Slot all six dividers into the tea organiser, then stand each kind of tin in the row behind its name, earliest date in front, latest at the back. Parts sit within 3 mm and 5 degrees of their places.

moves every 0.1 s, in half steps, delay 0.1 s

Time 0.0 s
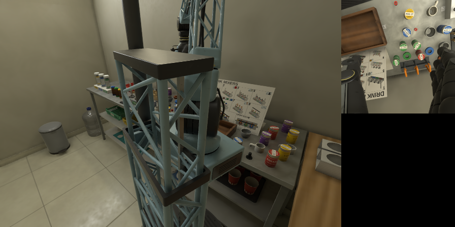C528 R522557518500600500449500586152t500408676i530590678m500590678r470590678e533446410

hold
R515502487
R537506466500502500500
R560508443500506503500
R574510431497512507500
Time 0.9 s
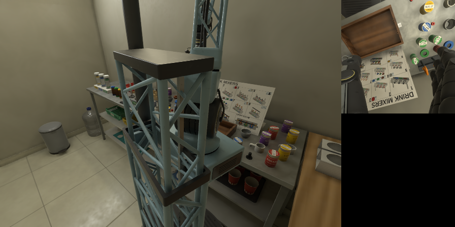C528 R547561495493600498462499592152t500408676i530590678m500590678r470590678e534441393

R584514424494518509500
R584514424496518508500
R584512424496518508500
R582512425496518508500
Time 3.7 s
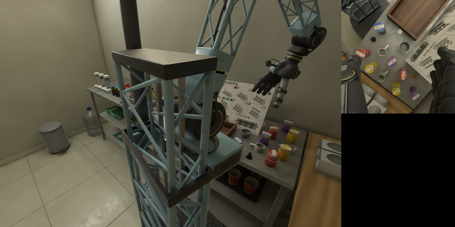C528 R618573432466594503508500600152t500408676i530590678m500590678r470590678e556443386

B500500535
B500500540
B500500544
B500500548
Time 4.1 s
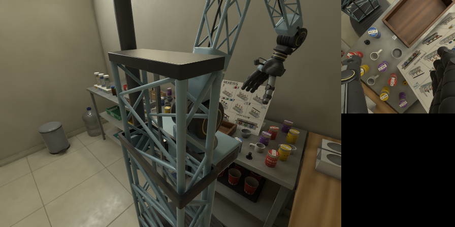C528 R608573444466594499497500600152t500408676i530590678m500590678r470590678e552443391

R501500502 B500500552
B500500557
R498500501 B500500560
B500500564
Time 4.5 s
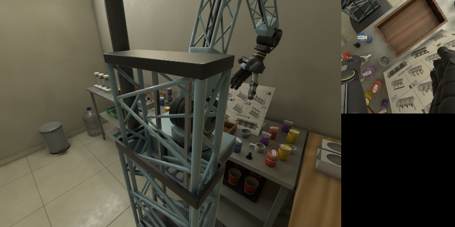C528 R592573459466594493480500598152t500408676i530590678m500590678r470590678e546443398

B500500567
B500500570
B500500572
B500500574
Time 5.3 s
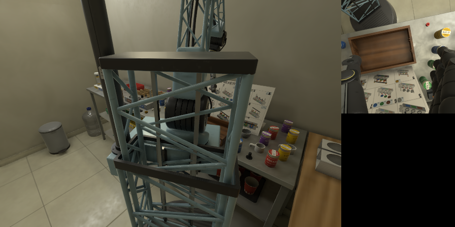C528 R541573485473594479440500580152t500408676i530590678m500590678r470590678e525443409

R500500500 B500500582
B500500583
B500500583
B500500583
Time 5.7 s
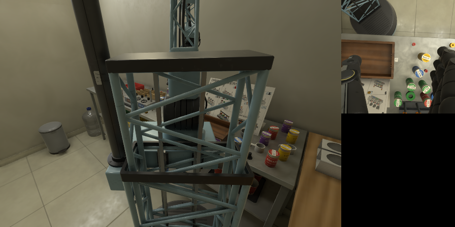C528 R508573488479594473422500563152t500408676i530590678m500590678r470590678e512443411

B500500582
B500500582
B500500581
B500500579
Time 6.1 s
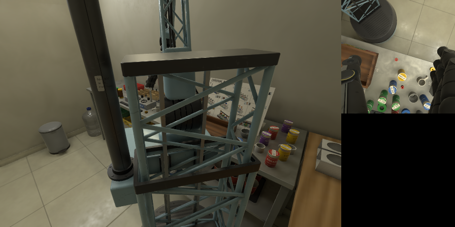C528 R477573484486594469409500542152t500408676i530590678m500590678r470590678e499443410

B500500577
B500500576
B500500574
B500500571
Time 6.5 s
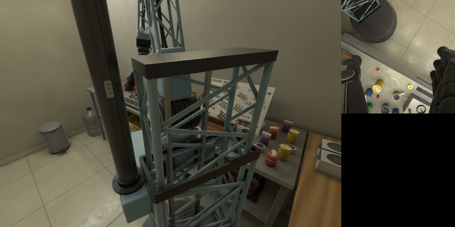C528 R449573473493594466402500520152t500408676i530590678m500590678r470590678e487443406

B500500568
B500500565
B500500561
B500500558
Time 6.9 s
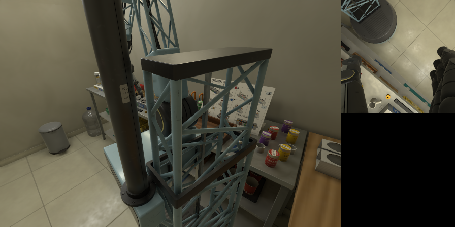C528 R427573459500594466400500501152t500408676i530590678m500590678r470590678e478443401

B500500554
B500500550
B500500546
B500500542
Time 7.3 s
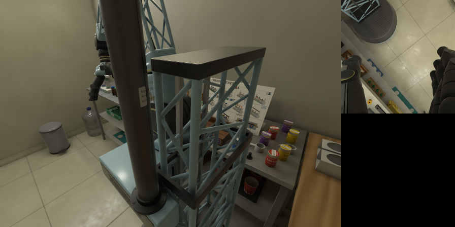C528 R413573445505594466401500486152t500408676i530590678m500590678r470590678e472443395

B500500537
R502500501 B500500532
B500500527
B500500523
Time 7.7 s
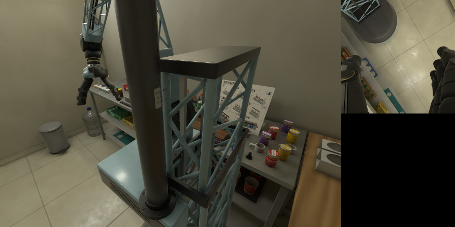C528 R405573435509594467403500476152t500408676i530590678m500590678r470590678e468443391

B500500518
R500500502 B500500512
B500500507
B501500503
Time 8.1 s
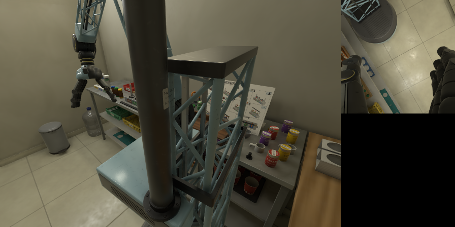C528 R402573431510594467404500472152t500408676i530590678m500590678r470590678e467443390

B507500500
B517500499
B529500500
B539500500
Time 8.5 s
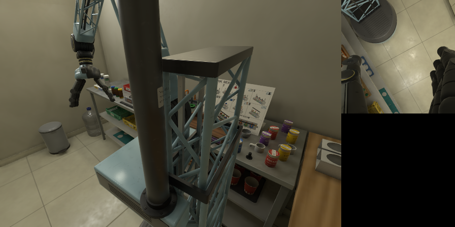C528 R396573435510594467404500472152t500408676i530590678m500590678r470590678e461443394

B548500500
B555500500
B561500500
B565500500
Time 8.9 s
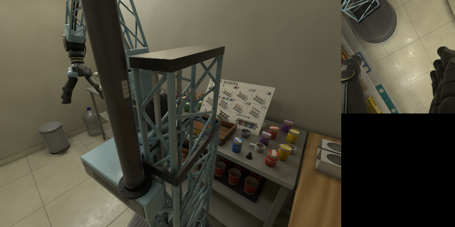C528 R377573448510594467404500472152t500408676i530590678m500590678r470590678e442443406

B567500500
B567500500
B566500500
B563500500
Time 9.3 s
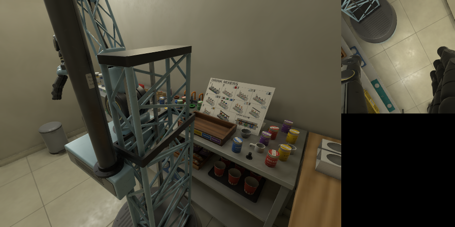C528 R354573464510594467404500472152t500408676i530590678m500590678r470590678e419443423

B557500500
B549500500
B541500500
B532500500
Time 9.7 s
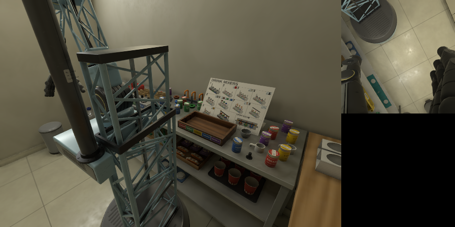C528 R336573476510594467404500472152t500408676i530590678m500590678r470590678e401443435

B521500500
B509500500
B502500497
B500500492
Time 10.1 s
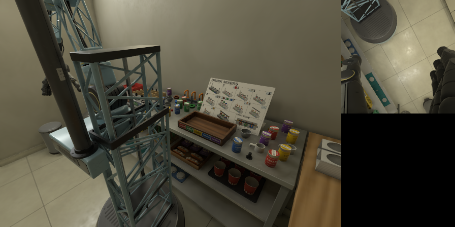C528 R331573480510594467404500472152t500408676i530590678m500590678r470590678e396443438

B500500485
B500500478
B499500472
B499500466
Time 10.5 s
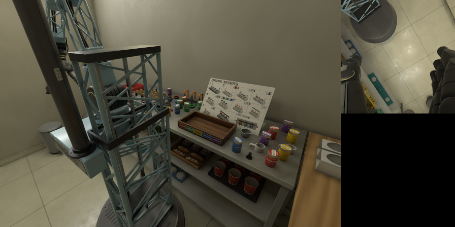C528 R336573486508594467402500478152t500408676i530590678m500590678r470590678e398443441

R502500501 B500500460
B500500454
R501500502 B500500448
B500500443
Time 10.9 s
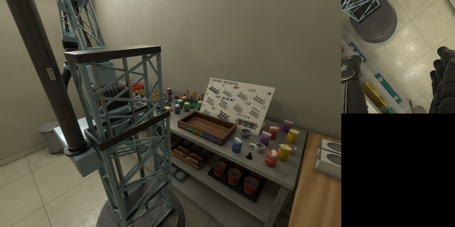C528 R348573499503594466400500491152t500408676i530590678m500590678r470590678e403443446

B500500439
B500500435
B500500431
B500500427
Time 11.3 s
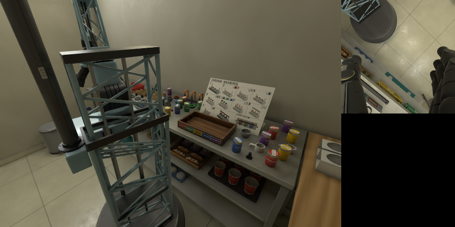C528 R368573515497594466401500511152t500408676i530590678m500590678r470590678e412443452

B500500425
B500500423
B500500421
R501500501 B500500419
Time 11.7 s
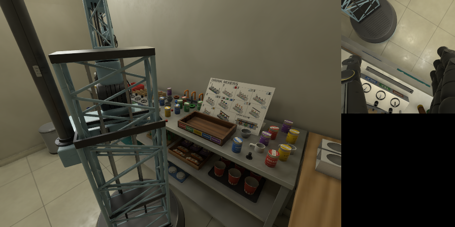C528 R394573529489594467406500533152t500408676i530590678m500590678r470590678e423443457

B500500418
B500500419
B500500420
B500500421
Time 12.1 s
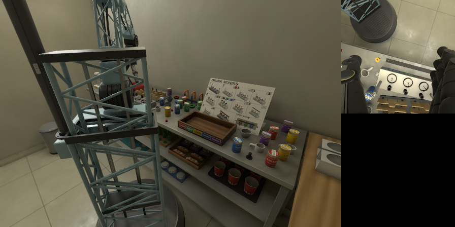C528 R426573536481594471416500555152t500408676i530590678m500590678r470590678e436443460

B500500422
B500500424
B500500427
B500500430
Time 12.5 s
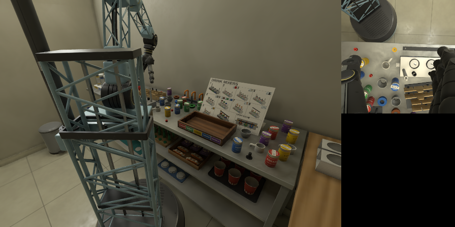C528 R456573536475594476431500572152t500408676i530590678m500590678r470590678e448443459

B500500434
B500500438
B500500443
R498498500 B500500448
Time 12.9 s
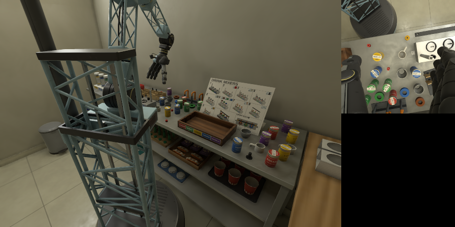C528 R480573530471594481446500584152t500408676i530590678m500590678r470590678e458443457

B500500453
B500500459
B500500465
B500500472
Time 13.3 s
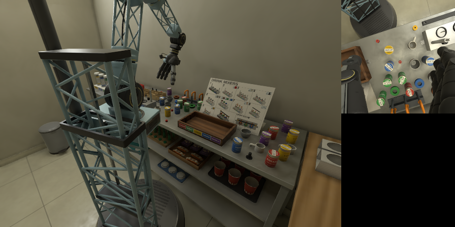C528 R495573524469594485457500590152t500408676i530590678m500590678r470590678e464443454

R498500500 B500500478
B500500484
R498500500 B500500491
hold
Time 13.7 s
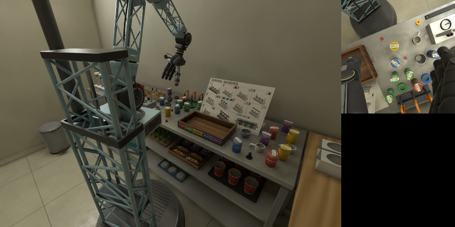C528 R501573521468594487461500592152t500408676i530590678m500590678r470590678e467443452

hold
hold
E488500
E462500
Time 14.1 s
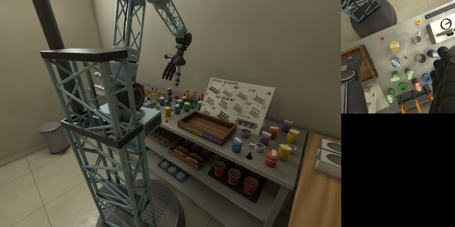C528 R500573521468594486461500592152t500408676i530590678m500590678r470590678e467443452

E428501
E396502
E372502
E360502
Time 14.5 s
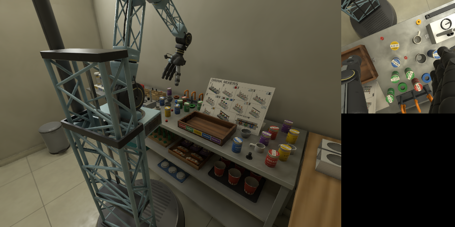C528 R500573522468594486461500592152t500408676i530590678m500590678r470590678e467443452

E361502
R502500499 E377501
E404501
E441500
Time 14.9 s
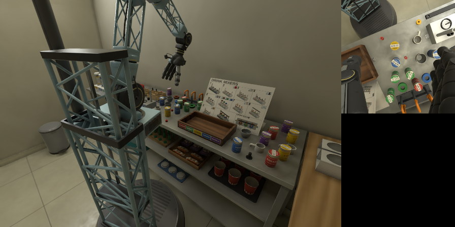C528 R501573521468594486461500592152t500408676i530590678m500590678r470590678e467443452

hold
hold
hold
hold
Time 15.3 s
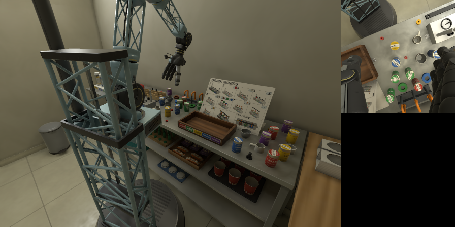C528 R501573521468594486461500592152t500408676i530590678m500590678r470590678e467443452

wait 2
R487506529t500501500i500499500m500499500r500499500
R475512562501502498500t500505500i500495500m500495500r500495500
R464518587502506496500t500508500i500492500m500492500r500492500
R458518595503510495500t500510500i500491500m500491500r500491500
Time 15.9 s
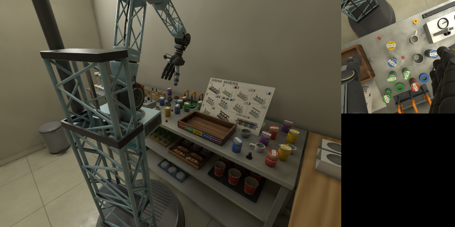C528 R497575530469594487462501593152t500411676i530586679m500586679r470586679e468445459

R453520597503510495500t500510499i500490499m500490499r500490499
R449522600503510495500t500509499i500490499m500490499r500490499
R447522599504512493500t500507500i500490500m500490500r500490500
R444520597504512493500t500506500i500495500m500495500r500495500
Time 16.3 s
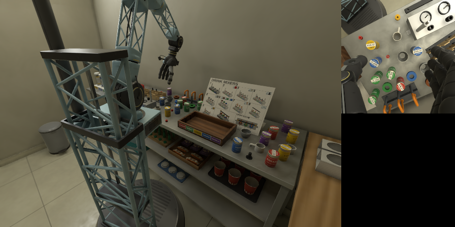C528 R487580551472596490470501595127t500423676i530573678m500573678r470573678e467450471

R438520594505512494500t500506500i500495500m500495500r500495500
R437522593505512494500t500499500i500498500m500498500r500498500
R434522590504512493500t500510502i500491501m500491501r500491501
R432522589504510493500t500499499i500499500m500499500r500499500
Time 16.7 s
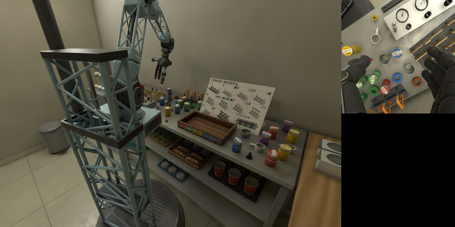C528 R474584571476597494478501598118t500427676i530568678m500568678r470568678e463456483

R429522587504510493500t500503499
R426522584504512493500e459532553
R422522579504512493500e453534552
R420522578504512493500e454534551
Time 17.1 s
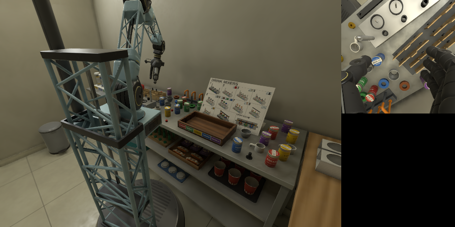C528 R459589590481598496486501599113t500430676i530567678m500567678r470567678e455463495

R417522575503510495500e452536550
R417522570503510495500
R424520560503508495500
R438516547
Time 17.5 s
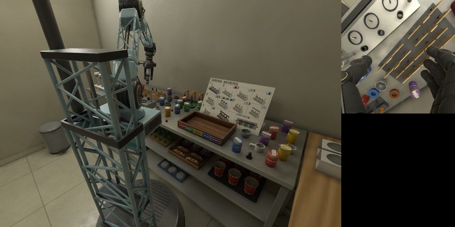C528 R441594606485599498494501600113t500431676i530567678m500567678r470567678e445472505

R466508527
R489502508
hold
hold
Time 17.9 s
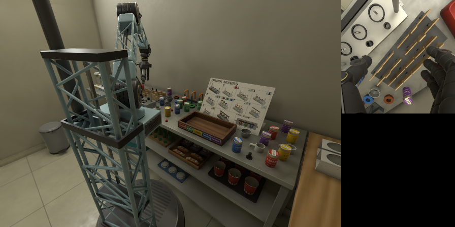C528 R435596610486599499495500600113t500431676i530567678m500567678r470567678e443474508

R512514515503510499500t500501500i500498500m500498500r500498500
R524528528504520497500t500505500i500494500m500494500r500494500
R528532532504528493500t500508500i500491500m500491500r500491500
R524528528505534491500t500511500i500489500m500489500r500489500
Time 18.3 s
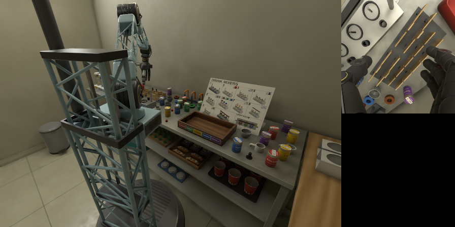C528 R438600614488599502504499600107t500433676i530563678m500563678r470563678e442477511

R520526526506536492500t500509500i500489500m500489500r500489500
R520528526505538491500t500507500i500489500m500489500r500489500
R520530526505538491500t500506500i500489500m500489500r500489500
R518532522504538488500t500507500i500489500m500489500r500489500
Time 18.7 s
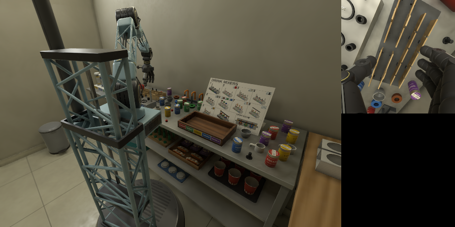C528 R443606620495600507531495595084t500442676i530550678m500550678r470550678e437482514

R519534521504536488500t500508500i500488500m500488500r500488500
R515538519503534490500t500509500i500488500m500488500r500488500
R512544515501524494500t500511500i500488500m500488500r500488500
R507546508t500512500i500488500m500488500r500488500
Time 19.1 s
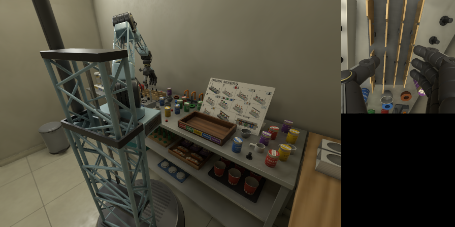C528 R447613625504600508554491584062t500451676i530536678m500536678r470536678e431489519

R504530505501502498500t500512500i500488500m500489500r500489500
Rt500512500i500489500m500489500r500489500
Rt500512500i500495500m500495500r500495500
Rt500512500i500495500m500495500r500495500
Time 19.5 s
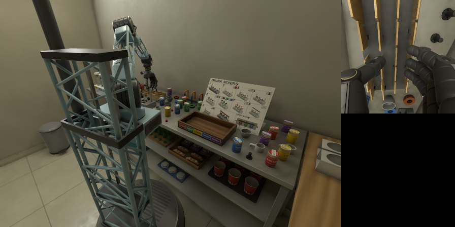C528 R447619626506600508556490582035t500465676i530522678m500523678r470523678e430491521

Rt500512500m500497500r500497500
Rt500503499
Rt500501500i500499500m500499500r500499500
Rt500503500m500499500r500499500
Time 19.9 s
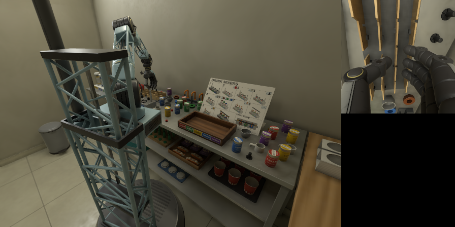C528 R447619626506600508556490582021t500474676i530519678m500519678r470519678e430491521

Rt500505498i500497499m500497499r500497499
Rt500515494i500492497m500492497r500492497
Rt500501500i500500501m500500501r500500501
Rt500501500i500499500m500500501r500500501
Rt500496503i500504501m500504501r500504501
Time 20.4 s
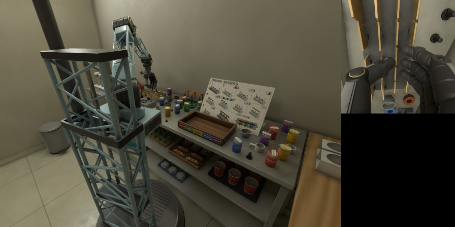C528 R447619626506600508556490582010t500482673i530516677m500516677r470516677e430491521

Rm500502500r500502500
hold
hold
R501520498
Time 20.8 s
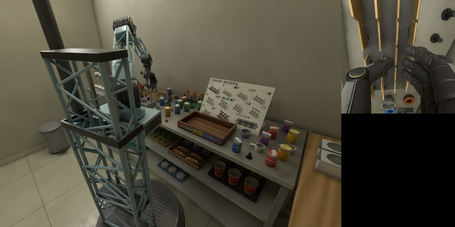C528 R447619626506600508556490582016t500479676i530518678m500518678r470518678e430491521

R501540498
R500546500
R500538500
R500528500
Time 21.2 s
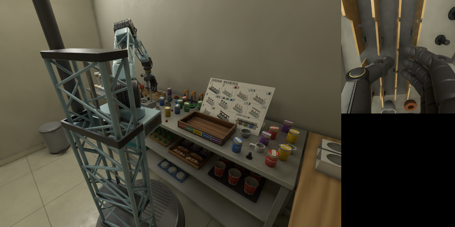C528 R447627626506600508556490582016t500479676i530518678m500518678r470518678e430495523

R500522500
R501512498
R501504498
hold
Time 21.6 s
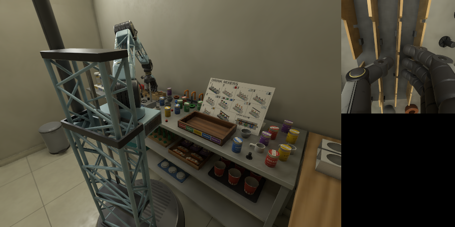C528 R447630625506600508556490582016t500479676i530518678m500518678r470518678e430496524

hold
Rt500501500i500499500m500499500r500499500
Rt500505500i500496500m500495500r500495500
hold
Rt500505500i500496500m500495500r500495500
Rt500505500i500496500m500495500r500495500
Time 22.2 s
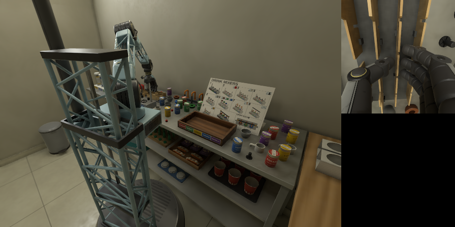C528 R447630625506600508556490582008t500483676i530515678m500514678r470514678e430496524

Rt500505500i500496500m500495500r500495500
Rt500505500i500496500m500495500r500495500
Rt500499500i500496500m500499500r500499500
Rt500499500i500495501
